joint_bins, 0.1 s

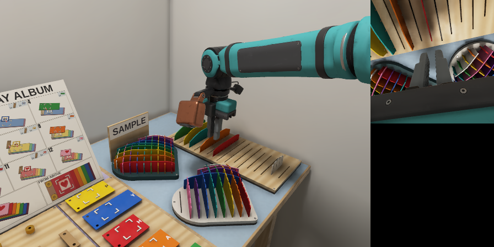R joints -29 7 98 0 75 -107, 638 326 85, 0 0 -100, -68 -73 0, 12. Base. Camera -108 450 482, 90 -4 -44, -3 -100 3

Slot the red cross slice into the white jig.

128 128 128 128 128 128 28 128 128 128
